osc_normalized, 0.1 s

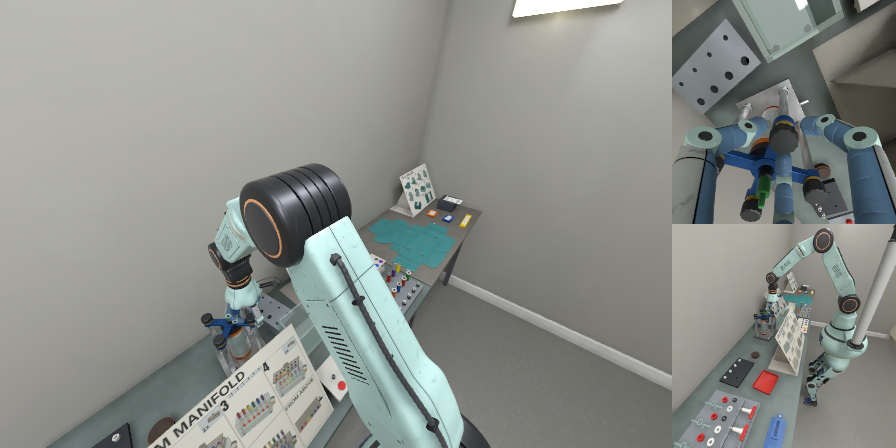R 499 0 212, 0 0 -100, -53 85 0, 39, tips 0 -28 147, 24 13 146, -24 14 147. Base. Camera 29 143 804, 57 -63 -53, -74 -67 0

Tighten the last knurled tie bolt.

[0.000, 0.000, 0.000, 0.000, 0.001, 0.334, 0.57, 0.000, 0.016, 0.000, -0.011, -0.006, 0.000, 0.016, -0.006, 0.000, 0.000, 0.000, 0.000]
